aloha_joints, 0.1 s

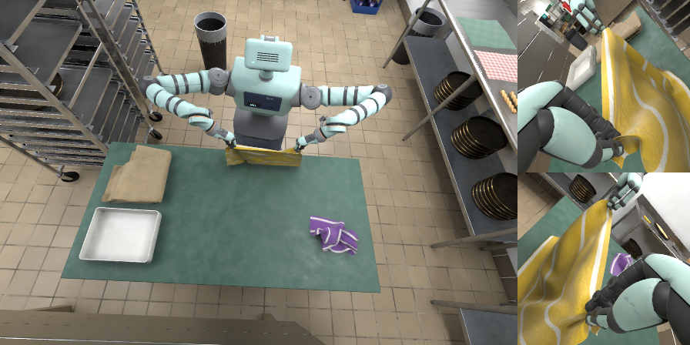R joints 94 82 -61 127 137 -60 -3, 399 -104 247, 2 13 -99, 14 98 13, 0, tips 12 34 105, 19 41 105, 4 43 105. L joints 64 112 -35 137 146 -52 -9, 362 204 247, 5 -13 -99, -41 90 -14, 0, tips 12 -30 104, 17 -41 105, 4 -39 105. Torso joints 185. Base. Camera 944 49 1147, -43 -1 -90, -15 99 7
[1.122, 1.950, -0.618, 2.392, 2.556, -0.914, -0.166, 0.00, 0.012, -0.030, 0.104, 0.017, -0.041, 0.105, 0.004, -0.039, 0.105, 1.639, 1.435, -1.064, 2.210, 2.396, -1.044, -0.046, 0.00, 0.012, 0.034, 0.105, 0.019, 0.041, 0.105, 0.004, 0.043, 0.105, 0.185, 0.000, 0.000, 0.000]

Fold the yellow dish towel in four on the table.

[1.102, 1.864, -0.634, 2.339, 2.493, -0.947, -0.170, 0.00, 0.015, -0.049, 0.097, 0.016, -0.028, 0.099, 0.004, -0.034, 0.102, 1.645, 1.389, -1.116, 2.142, 2.400, -1.047, -0.110, 0.00, 0.015, 0.056, 0.096, 0.016, 0.029, 0.099, 0.004, 0.035, 0.102, 0.185, 0.000, 0.000, -0.001]
